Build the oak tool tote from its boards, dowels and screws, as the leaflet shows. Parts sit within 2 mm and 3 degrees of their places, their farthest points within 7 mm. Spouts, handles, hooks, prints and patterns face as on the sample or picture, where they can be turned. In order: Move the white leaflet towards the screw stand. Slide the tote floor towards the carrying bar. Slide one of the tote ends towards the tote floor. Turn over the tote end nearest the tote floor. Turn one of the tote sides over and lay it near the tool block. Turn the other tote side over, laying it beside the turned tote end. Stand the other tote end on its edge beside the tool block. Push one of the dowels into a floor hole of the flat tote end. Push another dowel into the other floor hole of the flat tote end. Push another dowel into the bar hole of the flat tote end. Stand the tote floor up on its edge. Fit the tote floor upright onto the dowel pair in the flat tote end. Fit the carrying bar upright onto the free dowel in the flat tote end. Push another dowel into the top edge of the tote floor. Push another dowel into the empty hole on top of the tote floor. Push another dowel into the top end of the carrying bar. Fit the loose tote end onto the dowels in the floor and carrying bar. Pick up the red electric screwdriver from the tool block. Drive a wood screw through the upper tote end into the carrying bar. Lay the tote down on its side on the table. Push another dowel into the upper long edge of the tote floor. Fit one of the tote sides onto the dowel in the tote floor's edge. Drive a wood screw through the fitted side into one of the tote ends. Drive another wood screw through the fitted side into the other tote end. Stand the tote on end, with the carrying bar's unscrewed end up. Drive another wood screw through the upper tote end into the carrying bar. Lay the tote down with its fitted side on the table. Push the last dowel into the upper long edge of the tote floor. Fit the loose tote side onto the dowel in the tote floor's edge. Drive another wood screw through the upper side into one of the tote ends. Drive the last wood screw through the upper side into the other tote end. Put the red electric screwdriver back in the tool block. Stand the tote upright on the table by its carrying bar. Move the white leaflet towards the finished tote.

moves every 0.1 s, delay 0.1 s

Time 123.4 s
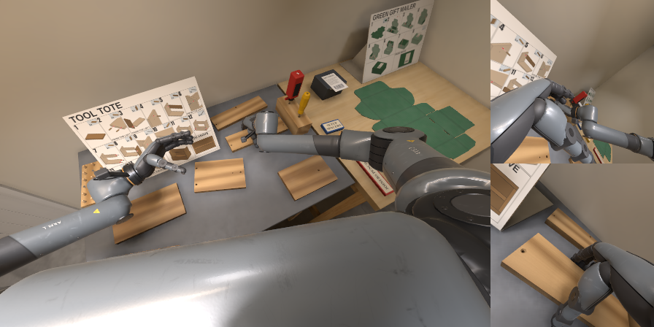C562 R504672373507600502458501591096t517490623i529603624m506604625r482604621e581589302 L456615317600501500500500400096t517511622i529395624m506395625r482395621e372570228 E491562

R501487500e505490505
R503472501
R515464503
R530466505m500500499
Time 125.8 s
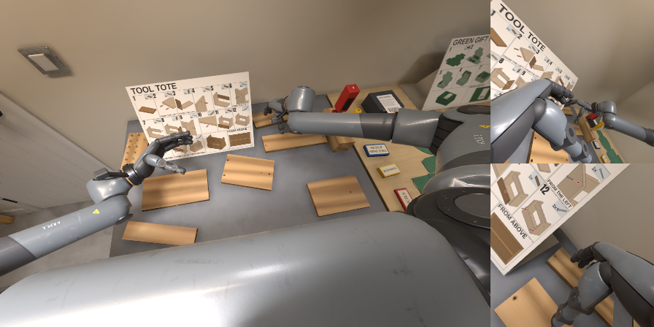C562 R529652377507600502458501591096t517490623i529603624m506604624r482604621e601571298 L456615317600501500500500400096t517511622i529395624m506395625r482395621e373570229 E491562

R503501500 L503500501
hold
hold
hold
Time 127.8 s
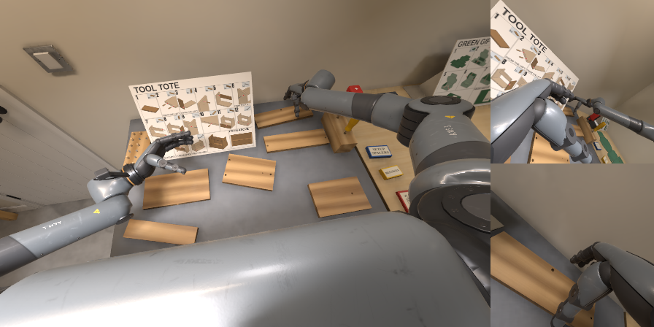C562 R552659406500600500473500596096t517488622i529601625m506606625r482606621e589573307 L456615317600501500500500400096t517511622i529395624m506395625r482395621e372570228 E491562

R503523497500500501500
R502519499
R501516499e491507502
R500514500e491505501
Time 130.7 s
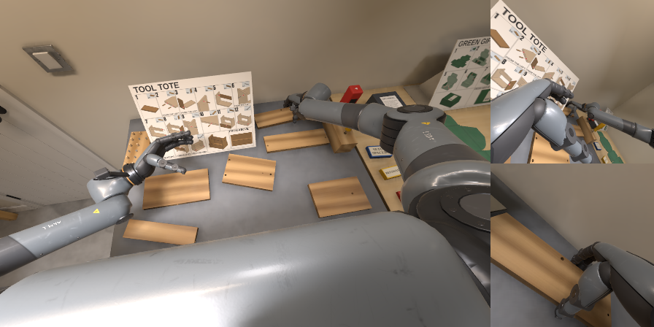C563 R553671406499600500473500596074t516502625i528592625m506593625r483592621e583579307 L456615317600501500500500400096t517511622i529395624m506395625r482395621e372570227 E491562

R500493500
R501486500
R500478500
R500474499t504533499r500495500
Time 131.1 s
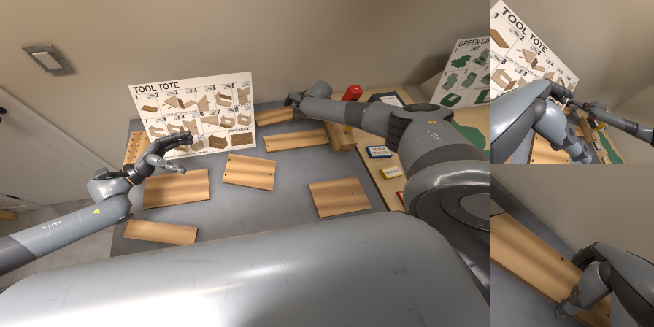C563 R553668405500600500473500596074t516501625i528592625m506592625r483592621e585578307 L456615317600501500500500400096t517511622i529395624m506395625r482395621e372570227 E491562

R499473500
R500480499
hold
hold
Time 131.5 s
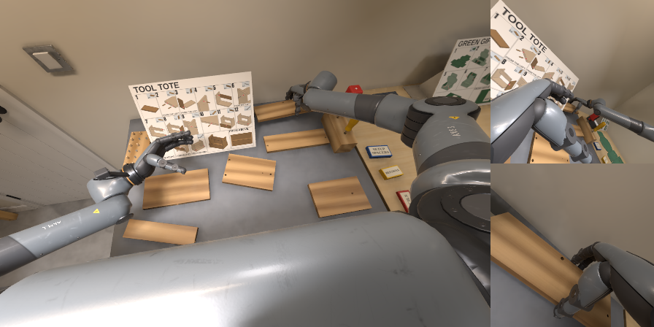C562 R553659405500600500473500596074t518501625i528592625m506592625r483592621e590572306 L456615317600501500500500400096t517511622i529395624m506395625r482395621e372570227 E491562

hold
R502494488
R504489475t501533499r500495500
R507485463e533486477
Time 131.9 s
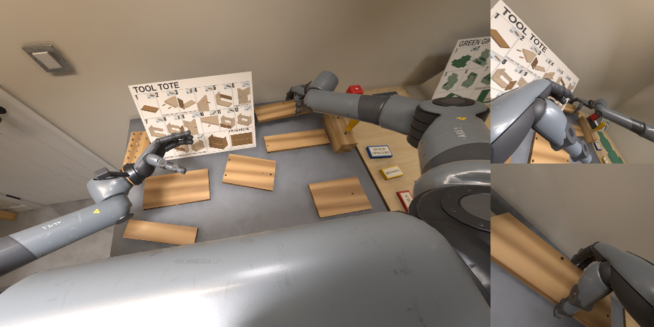C563 R554657402500600500473500596074t518502625i528592625m506592625r483592621e593572304 L456615317600501500500500400096t517511622i529395624m506395625r482395621e372570227 E491562

R507483457e534482474
R507482456
R507484457
R505487466
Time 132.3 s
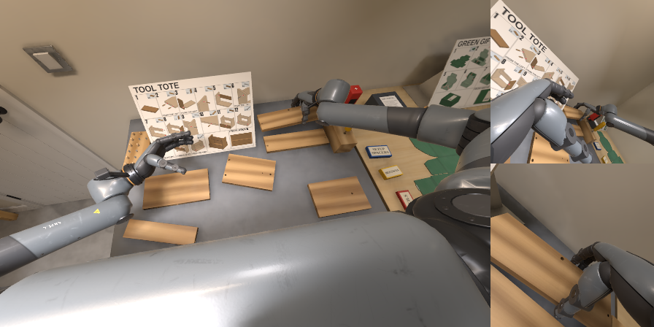C562 R556651385500600501473499596074t517502625i528592625m506592625r483592621e606566294 L456615317600501500500500400096t517511622i529395624m506395625r482395621e372570228 E491562

R504491474
R502495486
hold
hold
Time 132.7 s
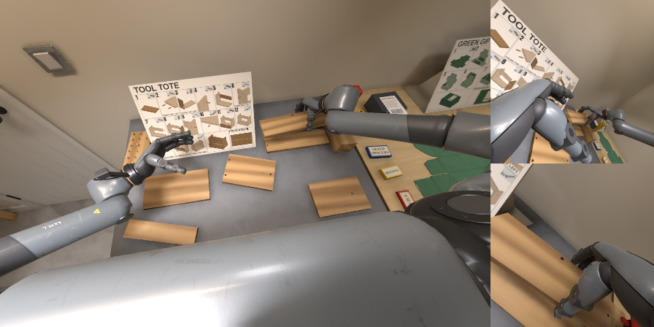C562 R558648376500600501473499596074t517502625i528592625m506592625r483592621e613561286 L456615317600501500500500400096t517511622i529395624m506395625r482395621e372570228 E491562

hold
hold
B499500500
B490500500
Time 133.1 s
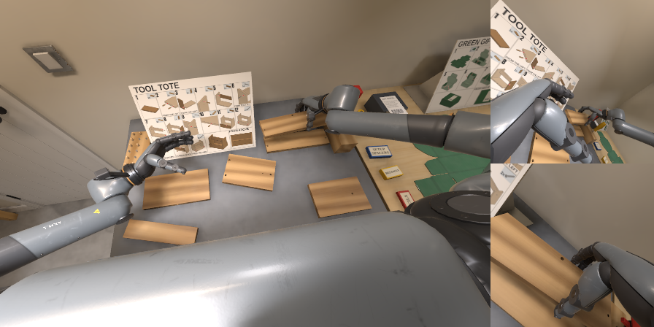C563 R558648376500600500473499596074t517502625i528592625m506592625r483592621e613561286 L456615317600501500500500400096t517511622i529395624m506395625r482395621e372570227 E491562

B475500500
B461500500
B453500500
B454500500
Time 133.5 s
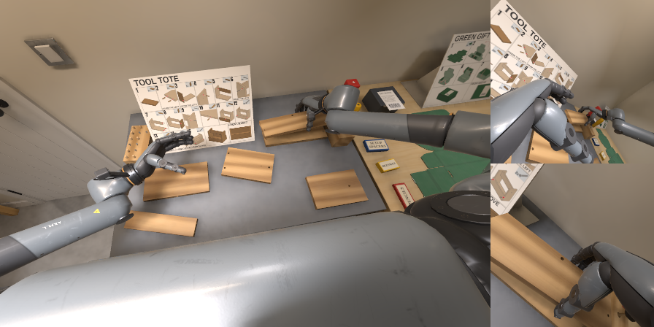C563 R558648375500600500473500596074t517502625i528592625m506592625r483592621e613560287 L456616316600501500500499400096t517511622i529395624m506395625r482395621e372570228 E491562

R500497497 B463500500
B480500501
hold
hold
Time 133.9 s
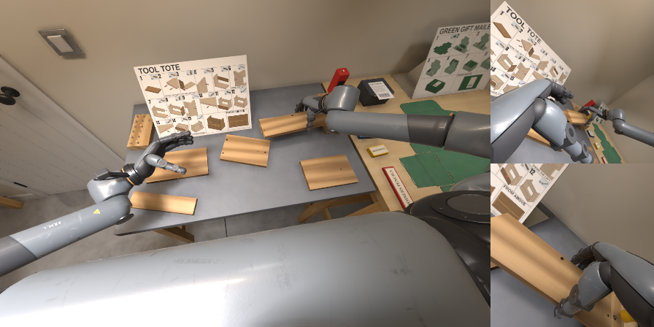C562 R558647377500600501473498596074t517502625i528592625m506592625r483592621e612561289 L456615318600501500500501400096t517511622i529395624m506395625r482395621e372571230 E491562

hold
Rt501532499i499480500r500494500
hold
hold
